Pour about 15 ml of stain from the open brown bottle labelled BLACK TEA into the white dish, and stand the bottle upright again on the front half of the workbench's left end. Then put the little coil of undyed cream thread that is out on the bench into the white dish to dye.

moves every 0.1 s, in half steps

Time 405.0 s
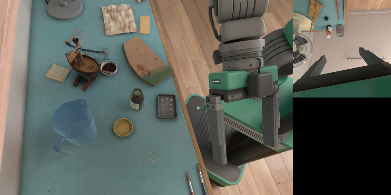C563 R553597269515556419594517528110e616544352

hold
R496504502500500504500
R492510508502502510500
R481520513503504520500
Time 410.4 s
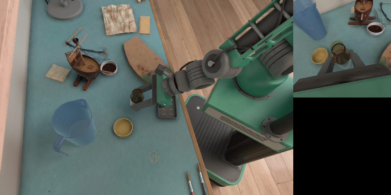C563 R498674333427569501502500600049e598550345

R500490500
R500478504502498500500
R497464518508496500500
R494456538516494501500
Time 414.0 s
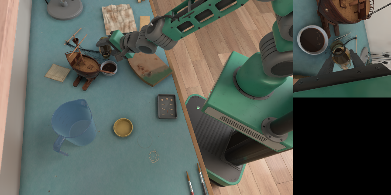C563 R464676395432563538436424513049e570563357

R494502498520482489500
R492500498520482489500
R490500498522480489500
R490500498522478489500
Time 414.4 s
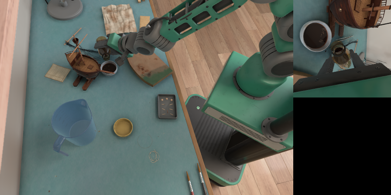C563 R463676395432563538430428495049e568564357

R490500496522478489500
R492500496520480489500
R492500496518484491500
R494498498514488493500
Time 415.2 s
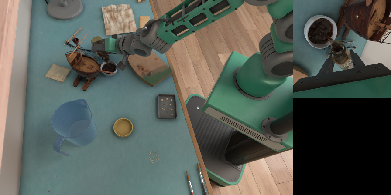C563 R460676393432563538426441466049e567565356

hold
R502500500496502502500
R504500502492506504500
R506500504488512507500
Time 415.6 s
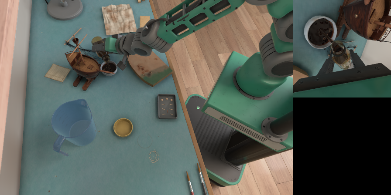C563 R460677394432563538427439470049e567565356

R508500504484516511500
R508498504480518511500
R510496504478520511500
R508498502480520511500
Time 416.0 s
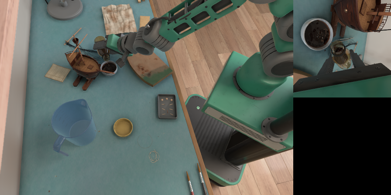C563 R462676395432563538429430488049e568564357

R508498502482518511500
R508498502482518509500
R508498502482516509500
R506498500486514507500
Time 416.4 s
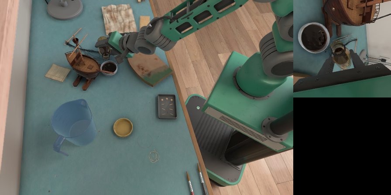C563 R463676395432563538434425505049e569563357

R506498500490510506500
hold
hold
hold
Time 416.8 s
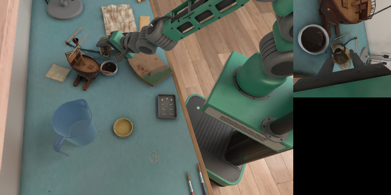C563 R464676395432563538437424514049e570563357

R506492498498500502500
R516484497494502502500
R532470491490502502500
R545460482486502503500
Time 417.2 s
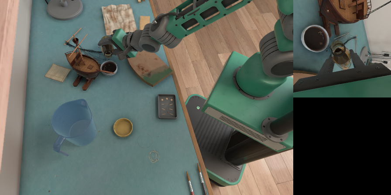C563 R468673394432564536438424517049e574560357

R558454464480504505500
R566454445474506505500
R563464427472506505500
R558474414470504507500
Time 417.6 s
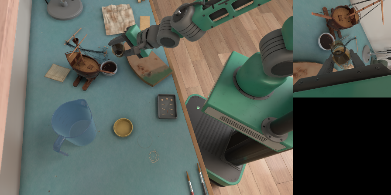C563 R480663383430566528442425532049e591552354

R550484406470504505500
R544488400470504505500
R536492397470506505500
R532496395468504503500
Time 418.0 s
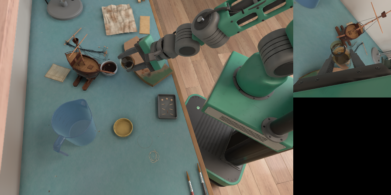C563 R490661363428568516447432550049e604549351

R528496395468504503500
R526494393468504503500
R520494393468504501500
R518492395468504499500
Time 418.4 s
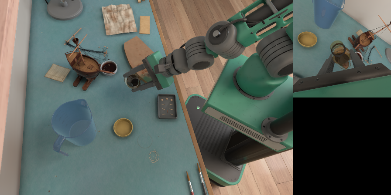C563 R495660341427569503450444566049e610548351

R514492395468506499500
R512492394468506497500
R508494394468506495500
R506496396466506495500
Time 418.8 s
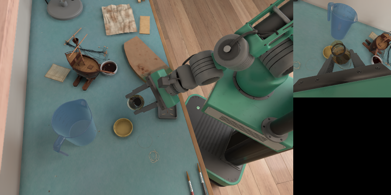C563 R497658322428569492453460578049e610548350

R500502398466508495500
R498508398468510493500
R494518404470512493500
R490530409470512493500
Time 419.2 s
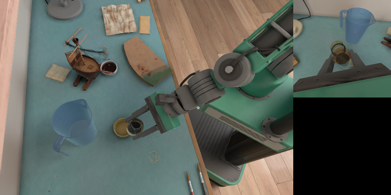C563 R497659300430569481457481588049e603549345

R487542425476512495500
R488546443482510495500
R494548464488508498500
R495544480492504498500
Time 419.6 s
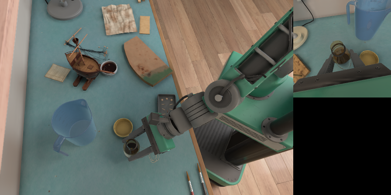C563 R495669285431569476465498594049e593554336

R498532492496502500500
R498518498
R500508502
R500504502
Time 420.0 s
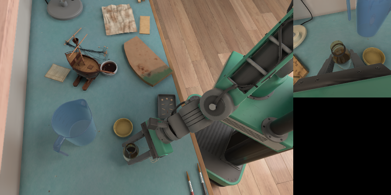C563 R494674284431568476466500594049e590556333

hold
hold
R500500500500500500520
hold
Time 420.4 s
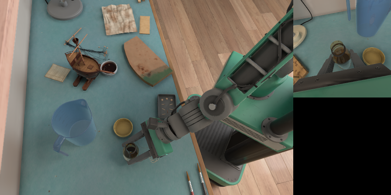C563 R494674284431568476466500594049e590556333

hold
hold
hold
hold
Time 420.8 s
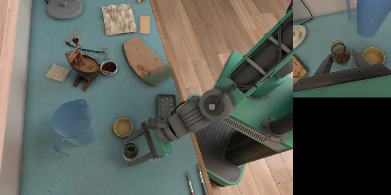C563 R494674284431568476466500594068e590556333

hold
hold
hold
hold
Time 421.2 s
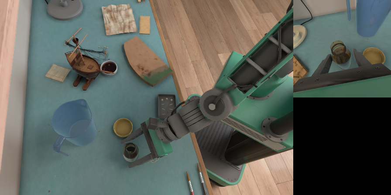C563 R494674284431568476466500594069e590556333

R508496504
R516490507
R534486511
R549488518500500498497
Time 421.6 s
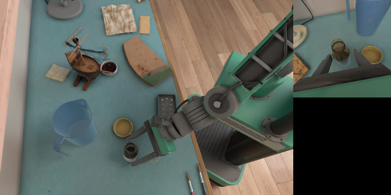C563 R497673285431568475466500594069e593554335

R567502523500502498500
R579518523502504498500
R579532515502502496500
R566536501
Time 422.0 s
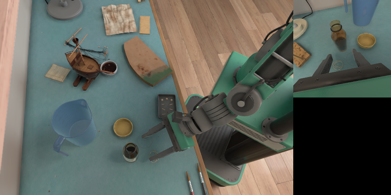C563 R513675289432570477468500595066e601552338

R533530481500498498492
R501518464
R487512471500498498500
R493512486
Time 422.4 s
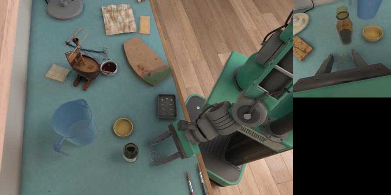C563 R517680285433570476467500594058e599554333

hold
R498502498
hold
hold
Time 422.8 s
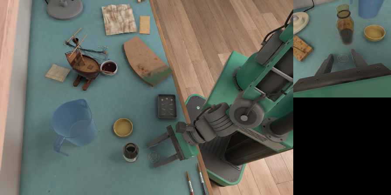C563 R516681284433571476466500594058e598555332

hold
R500504500
R500510500
R498512500
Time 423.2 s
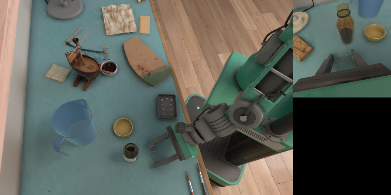C563 R516682284433571476466500594058e597555331

R498512500
R500512500
R500510500
R500500500
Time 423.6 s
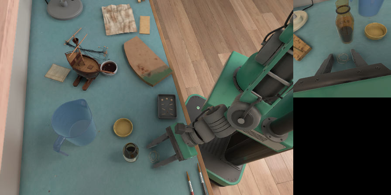C563 R516684284433570476466500594058e596556330

hold
hold
hold
hold
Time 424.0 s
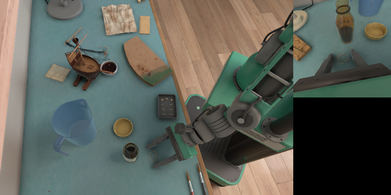C563 R516684284433571476466500594058e596556330

hold
R500500500500500500460
R500500500500500500460
R500500500500500500460
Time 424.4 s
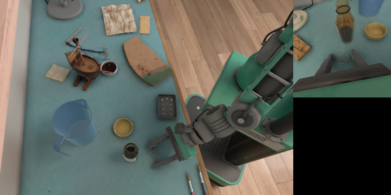C563 R516684284433570476466500594056e596556330

R500500500500500500460
R500500498500500500460
R500500500500500500462
hold
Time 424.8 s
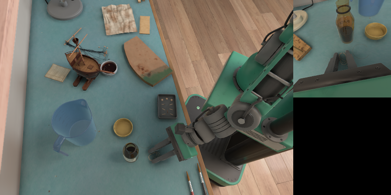C563 R516684284433571476466500594020e596556330

hold
hold
hold
hold
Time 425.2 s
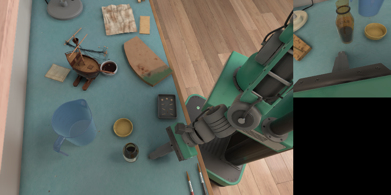C563 R516684284433570476466500594000e596556330

hold
hold
hold
hold
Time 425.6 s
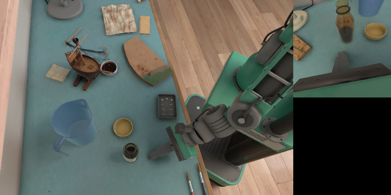C563 R516684284433570476466500594000e596556330

R498492502
R498482506
R491470524
R482466545500498500500
